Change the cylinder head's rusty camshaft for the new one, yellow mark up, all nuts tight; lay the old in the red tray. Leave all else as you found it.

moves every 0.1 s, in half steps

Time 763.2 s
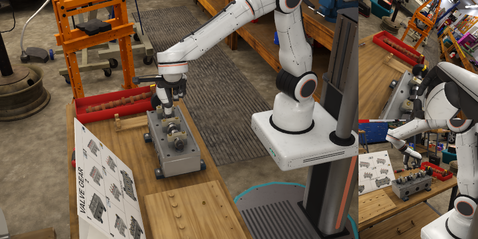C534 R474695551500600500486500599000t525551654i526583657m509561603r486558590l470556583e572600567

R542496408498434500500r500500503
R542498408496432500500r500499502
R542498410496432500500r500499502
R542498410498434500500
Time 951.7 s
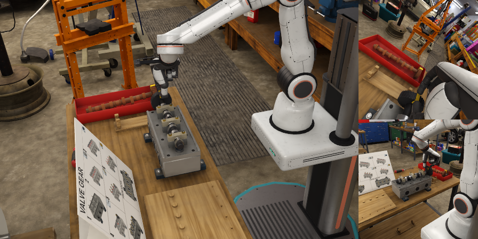C534 R467699591500600499475501597009t524545654i526587657m509564589r485561580l469559572e576599576

Rt499488502i498513500m500498510r500499505l501497507
Rt498487503i497514501m500497511r501495507l501498505
Ri498509502m500500509r500498508l501498507
Rt499496501m500501506r500499507l501499506
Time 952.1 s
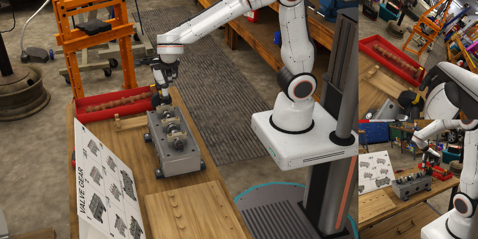C534 R467699591500600499475501597029t523531657i523602658m509561602r486557589l469556580e576598576

Rm500501504
Rm500500503r500500503
Rr500500502l501500502
R502494500
R502486500r500500501
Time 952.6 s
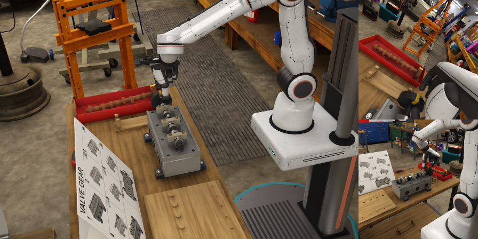C534 R467699591500600499475501597030t523530657i523602659m509562605r486557593l470556584e576598576

R500474502
R500460502
R504444496502492500500
R512426486502476500500
